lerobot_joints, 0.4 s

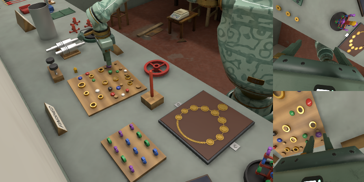R joints 102 97 -98 100 119 -100 66, 362 -569 905, 0 0 -100, -53 -85 0, 31. L joints 121 51 -90 108 153 -127 104, 457 242 1087, 0 0 -100, 0 -100 0, 110. Torso joints 274. Base. Camera 944 49 1450, -58 -47 -66, -57 82 -8
{"right_j1.pos": 101.6, "right_j2.pos": 96.9, "right_j3.pos": -98.4, "right_j4.pos": 99.9, "right_j5.pos": 119.4, "right_j6.pos": -100.0, "right_j7.pos": 66.1, "right_grip.pos": 28, "left_j1.pos": 120.7, "left_j2.pos": 51.3, "left_j3.pos": -89.6, "left_j4.pos": 108.1, "left_j5.pos": 152.6, "left_j6.pos": -126.9, "left_j7.pos": 103.7, "left_grip.pos": 100, "t1.pos": 274.1, "forward.pos": 0.0, "left.pos": 0.0, "turn_left.pos": 0.0}

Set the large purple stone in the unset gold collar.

{"right_j1.pos": 100.2, "right_j2.pos": 96.3, "right_j3.pos": -99.9, "right_j4.pos": 99.0, "right_j5.pos": 117.5, "right_j6.pos": -96.2, "right_j7.pos": 64.3, "right_grip.pos": 28, "left_j1.pos": 120.7, "left_j2.pos": 51.4, "left_j3.pos": -89.6, "left_j4.pos": 108.1, "left_j5.pos": 152.6, "left_j6.pos": -126.9, "left_j7.pos": 103.7, "left_grip.pos": 100, "t1.pos": 274.1, "forward.pos": 0.0, "left.pos": 0.0, "turn_left.pos": 0.0}
